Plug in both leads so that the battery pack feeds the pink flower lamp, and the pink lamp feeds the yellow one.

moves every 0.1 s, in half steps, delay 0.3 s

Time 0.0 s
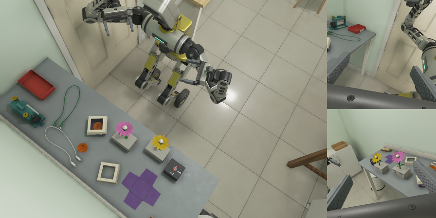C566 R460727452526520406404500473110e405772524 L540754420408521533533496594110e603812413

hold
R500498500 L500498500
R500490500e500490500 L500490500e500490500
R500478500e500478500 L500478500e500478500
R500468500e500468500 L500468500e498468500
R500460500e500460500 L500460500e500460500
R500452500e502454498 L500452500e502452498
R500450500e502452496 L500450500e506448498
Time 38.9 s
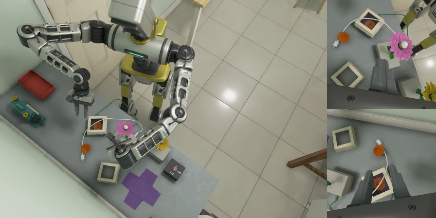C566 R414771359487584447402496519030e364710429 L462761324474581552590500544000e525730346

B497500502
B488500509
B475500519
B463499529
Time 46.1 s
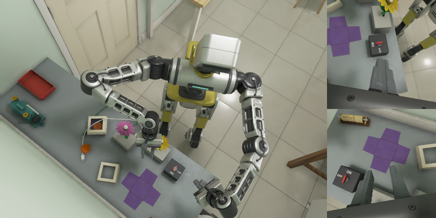C566 R494771309493584446400496507030e437710372 L546761279469581549584500554000e609730310

L502500500 B508500461
B506500467
B505500475
B504500482
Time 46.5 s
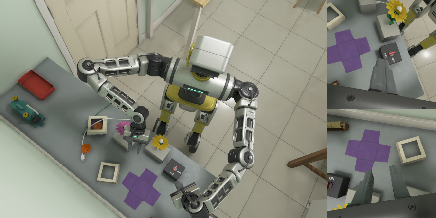C566 R479771315485584448402496522030e432710387 L526761278477581553591500541000e592730299

R502500498 L502500498 B503500489
R502500498
hold
hold
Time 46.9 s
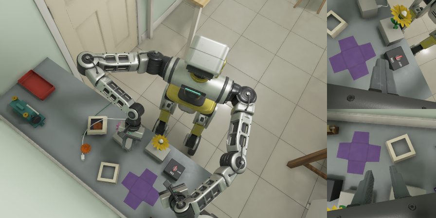C566 R472771319482584449404496529030e431710395 L517761279480581555594500534000e583730294

hold
R496502500
R480508505502496500500
R458516512504492500500
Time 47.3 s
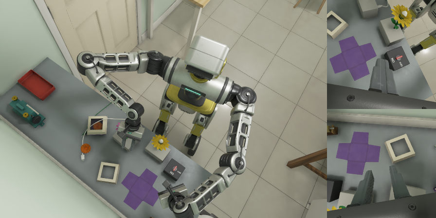C566 R472771319481584449404496529030e431710395 L517761278480581555594500534000e582730294

R433528517504488498500
R415536521506484498500
R405538524508482498500
R403538526508482498500
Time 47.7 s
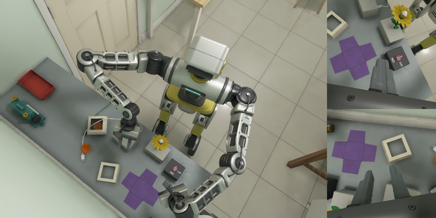C566 R466774320484585450403496525030e429712400 L517761278480581555594500534000e582730294

R403540524506482500500
R403540524506482500500
R405544522508480500500e505508526
R407548518508480500500
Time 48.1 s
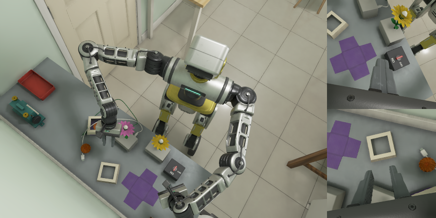C566 R446782326492588453401497512030e428720417 L517761278480581555594500534000e582730294

R408552512508482500500
R410560512508482498500
R414562507506480500500
R420560505506482500500
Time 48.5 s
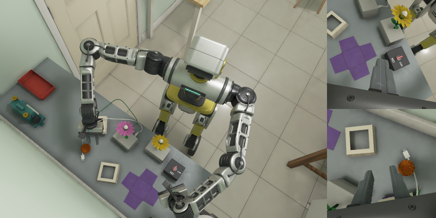C566 R426792330499590457400498499030e428723424 L517761278480581555594500534000e582730294

R438548504506486500500
R456532502504490500500
R478516501
hold
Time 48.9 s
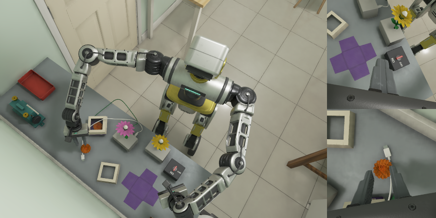C566 R408805332505592462401500486030e427725416 L517761278480581555594500534000e582730294

R500500500
hold
R500502498
R503510486500498500500
R507522470502496500500
R510536450502494502500
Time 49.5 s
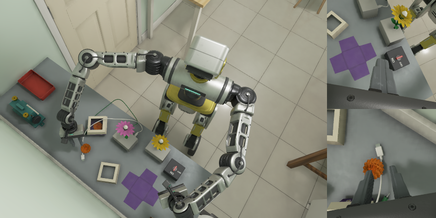C566 R404808332507593463402500483030e427727412 L517761278480581555594500534000e582730294

R514548439502494502500
R512554447
R509554464500496500500
R503552482
